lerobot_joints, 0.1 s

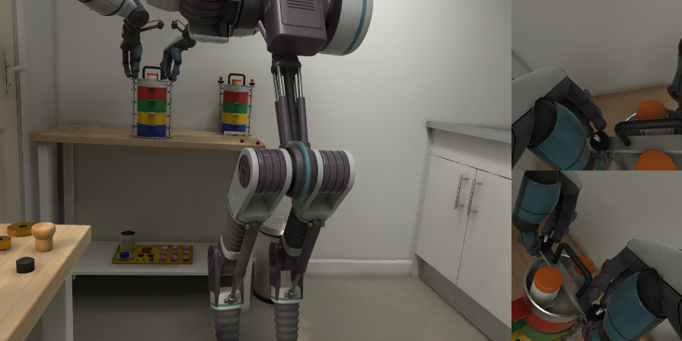R joints 127 14 -100 105 -121 63 -101, 682 225 1037, 1 9 -100, 92 40 5, 30, tips 22 33 154, 33 83 154, 9 83 154. L joints -20 113 39 120 59 -56 82, 701 373 1037, 8 -7 -99, -95 -31 -5, 29, tips 21 -34 153, 33 -83 155, 9 -83 155. Torso joints 443. Base. Camera -1094 407 1023, 93 -30 -20, -29 -95 7
{"right_j1.pos": 126.5, "right_j2.pos": 14.3, "right_j3.pos": -99.9, "right_j4.pos": 104.5, "right_j5.pos": -120.9, "right_j6.pos": 63.5, "right_j7.pos": -101.0, "right_grip.pos": 25, "right_thumb_x.pos": 21.6, "right_thumb_y.pos": 32.8, "right_thumb_z.pos": 153.6, "right_index_x.pos": 33.3, "right_index_y.pos": 82.8, "right_index_z.pos": 154.1, "right_middle_x.pos": 9.1, "right_middle_y.pos": 82.6, "right_middle_z.pos": 154.1, "left_j1.pos": -19.6, "left_j2.pos": 112.5, "left_j3.pos": 38.8, "left_j4.pos": 120.2, "left_j5.pos": 58.6, "left_j6.pos": -56.1, "left_j7.pos": 81.5, "left_grip.pos": 24, "left_thumb_x.pos": 21.2, "left_thumb_y.pos": -33.6, "left_thumb_z.pos": 152.8, "left_index_x.pos": 33.3, "left_index_y.pos": -82.6, "left_index_z.pos": 154.6, "left_middle_x.pos": 9.4, "left_middle_y.pos": -83.3, "left_middle_z.pos": 154.8, "t1.pos": 443.4, "forward.pos": 0.0, "left.pos": 0.0, "turn_left.pos": 0.0}

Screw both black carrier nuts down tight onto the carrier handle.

{"right_j1.pos": 126.0, "right_j2.pos": 15.8, "right_j3.pos": -99.6, "right_j4.pos": 104.1, "right_j5.pos": -118.9, "right_j6.pos": 58.4, "right_j7.pos": -108.9, "right_grip.pos": 24, "right_thumb_x.pos": 21.6, "right_thumb_y.pos": 33.0, "right_thumb_z.pos": 153.5, "right_index_x.pos": 33.3, "right_index_y.pos": 82.0, "right_index_z.pos": 154.1, "right_middle_x.pos": 9.1, "right_middle_y.pos": 82.8, "right_middle_z.pos": 153.6, "left_j1.pos": -20.9, "left_j2.pos": 116.6, "left_j3.pos": 39.6, "left_j4.pos": 120.9, "left_j5.pos": 56.7, "left_j6.pos": -65.2, "left_j7.pos": 96.7, "left_grip.pos": 24, "left_thumb_x.pos": 21.4, "left_thumb_y.pos": -33.3, "left_thumb_z.pos": 152.9, "left_index_x.pos": 33.2, "left_index_y.pos": -82.6, "left_index_z.pos": 154.6, "left_middle_x.pos": 9.5, "left_middle_y.pos": -83.2, "left_middle_z.pos": 154.8, "t1.pos": 443.5, "forward.pos": 0.0, "left.pos": 0.1, "turn_left.pos": 0.0}
